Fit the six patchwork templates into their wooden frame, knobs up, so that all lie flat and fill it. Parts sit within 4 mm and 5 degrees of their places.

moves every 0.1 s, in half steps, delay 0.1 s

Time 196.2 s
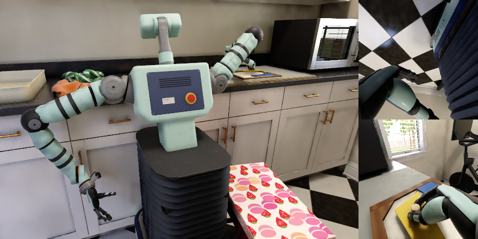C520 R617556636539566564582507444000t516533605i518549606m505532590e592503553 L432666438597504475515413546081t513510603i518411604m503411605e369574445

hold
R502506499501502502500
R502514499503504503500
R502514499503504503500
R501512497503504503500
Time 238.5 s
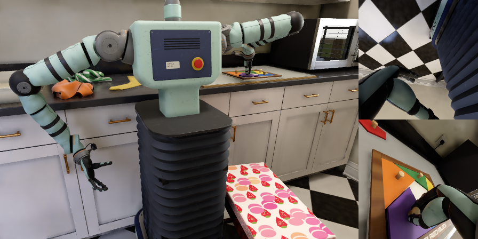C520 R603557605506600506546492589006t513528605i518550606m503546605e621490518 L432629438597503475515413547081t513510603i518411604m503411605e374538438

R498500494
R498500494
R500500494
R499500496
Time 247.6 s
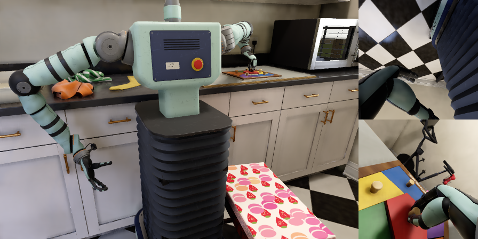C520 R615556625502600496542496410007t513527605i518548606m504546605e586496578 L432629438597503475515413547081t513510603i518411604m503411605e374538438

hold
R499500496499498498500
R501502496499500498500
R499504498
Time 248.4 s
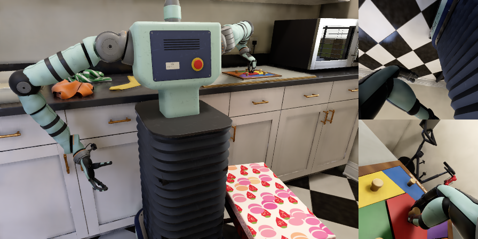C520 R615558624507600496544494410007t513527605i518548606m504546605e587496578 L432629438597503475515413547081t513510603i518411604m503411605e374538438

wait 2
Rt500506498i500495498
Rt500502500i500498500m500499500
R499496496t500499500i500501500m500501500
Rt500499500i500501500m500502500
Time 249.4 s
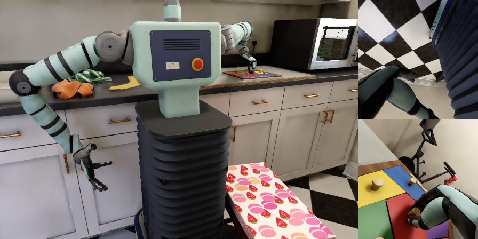C520 R615559624507600496544494410012t513525605i518551606m504549606e587496578 L432629438597503475515413547081t513510603i518411604m503411605e374538438

R499476498t500492500m500511500
R501460496t500496500
R501458496
R499458496
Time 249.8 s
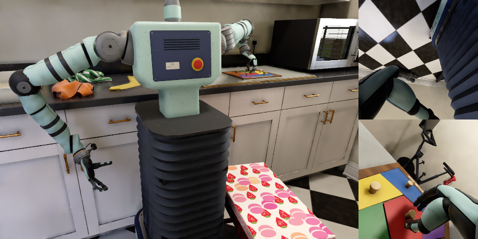C520 R615554624507600496544494410031t513517605i518561605m504561605e587493577 L432629438597503475515413547081t513510603i518411604m503411605e374538438

R496450495500498500500
R490444491500494500500
R474444479500490500500
R457452466498484501500
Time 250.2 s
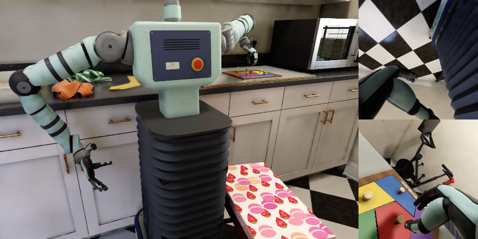C520 R613544624507600497546494411032t513517605i518562605m504562605e588486575 L432629438597503475515413547081t513510603i518411604m503411605e374538438

R437468454499476503500
R423484444499470503500
R413494437497468503500
R407498435498466505500
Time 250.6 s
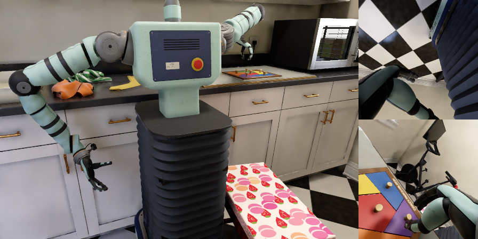C520 R600537614507600498561494421032t513517605i518562605m504562605e596477564 L432629438597503475515413547081t513510603i518411604m503411605e374538438

R407498433498464505500
R412500435497466503500
R423500444497472503500
R437502454497476503500
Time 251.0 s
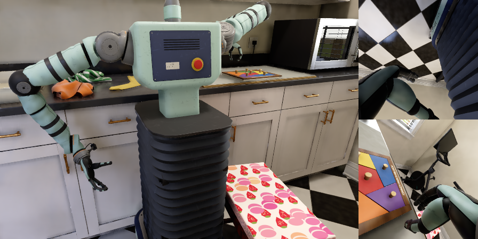C520 R580537600505600499580495440032t513517605i518562605m504562605e600475559 L432629438597503475515413547081t513510603i518411604m503411605e374538438

R457502468497484503500
R476502481497492503500
R490500489
hold
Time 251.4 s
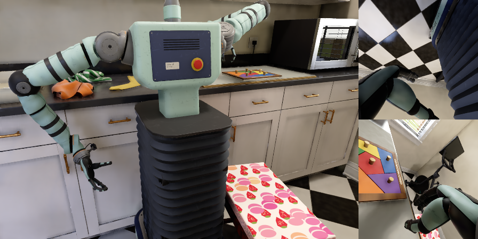C520 R570538593504600498587495452032t513517605i518562605m504562605e599474559 L432629438597503475515413547081t513510603i518411604m503411605e374538438

hold
R502498499
R502498499500498500500
hold
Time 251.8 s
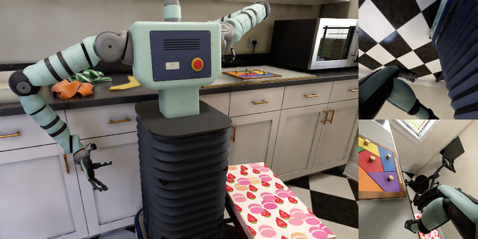C520 R569538593504600498587496452032t513517605i518562605m504562605e599474559 L432629438597503475515413547081t513510603i518411604m503411605e374538438

hold
hold
hold
hold
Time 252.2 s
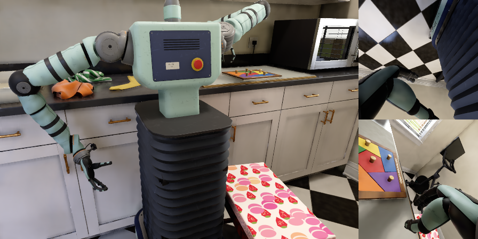C520 R569538593504600498588496452032t513517605i518562605m504562605e599474559 L432629438597503475515413547081t513510603i518411604m503411605e374538438

hold
hold
hold
hold
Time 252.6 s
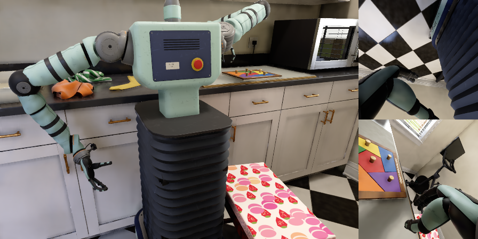C520 R569538593504600498588496452032t513517605i518562605m504562605e599474559 L432629438597503475515413547081t513510603i518411604m503411605e374538438

done
